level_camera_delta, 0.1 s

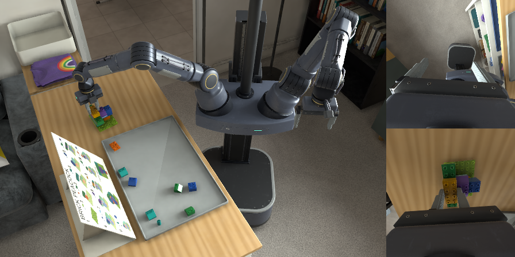R -478 1256 1238, -1 100 0, 83 1 56, 30. L 425 1038 936, 0 100 0, -100 0 7, 110. Base. Camera 1348, -1 75 66, 100 1 0

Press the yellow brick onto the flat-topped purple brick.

R501509500500500499470 L501500500500500500500 B500500500
